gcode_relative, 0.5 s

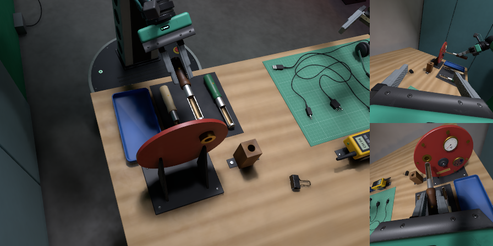R 535 -128 971, 76 10 -64, -9 -96 -26, 23. L 634 291 1024, 31 -94 -12, -95 -32 2, 110. Camera 889 -350 1508, -40 29 -87, 42 90 11

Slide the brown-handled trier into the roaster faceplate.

T1 G91 G1 X7.3 Y-1.5 Z0.8 A0.0 B0.0 C0.0 S0.5
